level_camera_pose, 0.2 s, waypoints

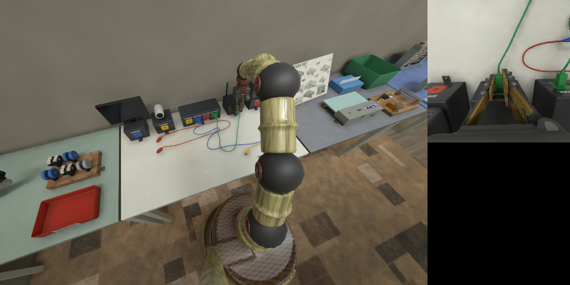R 162 691 709, 0 100 -1, -94 0 -34, 18. Base. Camera 747, 0 84 55, 100 0 0
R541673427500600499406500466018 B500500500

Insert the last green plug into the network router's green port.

R540673428500600500406500465000
